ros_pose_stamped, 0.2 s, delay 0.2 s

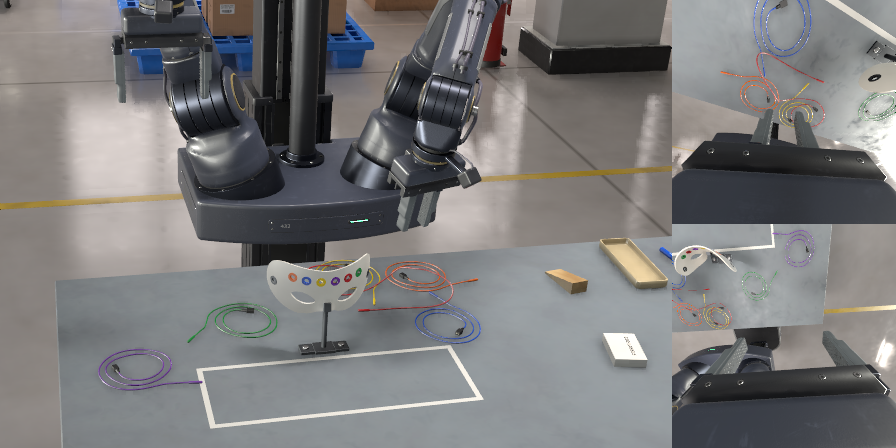R 373 -318 366, 0 0 -100, 0 -100 0, 110. L 425 72 148, -23 -7 -97, 28 -96 0, 30. Camera 1943 -512 927, -86 26 -44, 26 96 5
right_pose: {position: {x: 0.3729, y: -0.3184, z: 0.3659}, orientation: {x: -1.000, y: 0.001, z: 0.001, w: 0.001}}
right_gripper: {position: 0.1100}
left_pose: {position: {x: 0.4247, y: 0.0716, z: 0.1485}, orientation: {x: 0.983, y: 0.140, z: -0.118, w: 0.018}}
left_gripper: {position: 0.0300}

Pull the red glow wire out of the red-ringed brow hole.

right_pose: {position: {x: 0.3730, y: -0.3184, z: 0.3658}, orientation: {x: -1.000, y: 0.000, z: 0.000, w: 0.001}}
left_pose: {position: {x: 0.4210, y: 0.0792, z: 0.1845}, orientation: {x: 0.985, y: 0.141, z: -0.099, w: 0.014}}
